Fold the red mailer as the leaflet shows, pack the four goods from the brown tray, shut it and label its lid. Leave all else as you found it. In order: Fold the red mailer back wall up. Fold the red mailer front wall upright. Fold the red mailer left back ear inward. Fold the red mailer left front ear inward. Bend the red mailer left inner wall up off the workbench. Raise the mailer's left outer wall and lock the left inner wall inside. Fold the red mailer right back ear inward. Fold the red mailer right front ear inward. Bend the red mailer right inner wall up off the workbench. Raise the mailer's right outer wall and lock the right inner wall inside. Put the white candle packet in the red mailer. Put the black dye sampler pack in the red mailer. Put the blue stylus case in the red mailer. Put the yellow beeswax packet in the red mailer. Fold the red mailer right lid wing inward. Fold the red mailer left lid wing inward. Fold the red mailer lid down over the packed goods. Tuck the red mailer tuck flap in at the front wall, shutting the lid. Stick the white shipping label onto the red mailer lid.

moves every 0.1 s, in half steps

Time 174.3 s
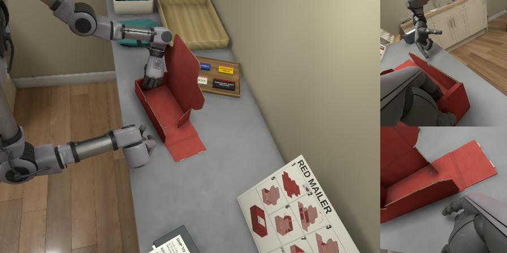C553 R477727408445545571576562520071t515488623i526605625m505544574r489540566l473538560e407674344 L479729480475597497487500599003t519465624i521445626m505450624r489448620l471448609e423653478

hold
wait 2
R496502496
R495502494
R496502496
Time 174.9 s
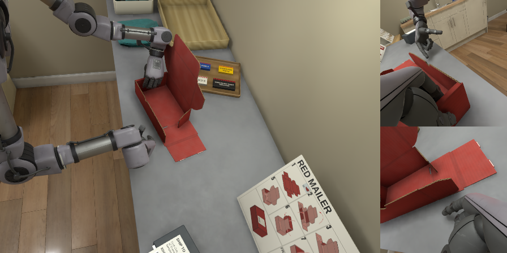C553 R477727407446545571576562519071t515488623i526605625m505544574r489540566l473538560e407674344 L479729480475597497487500599003t519465624i521445626m505450624r489448620l471448609e423653478

hold
hold
R503500488 L493508495t499476490i499516493m500503498l500499500
R508498477 L498502498500500500500t499489497i499507498m500501499
R512496473 L500502498500498500500t500501500i500501500m500500499l500499500
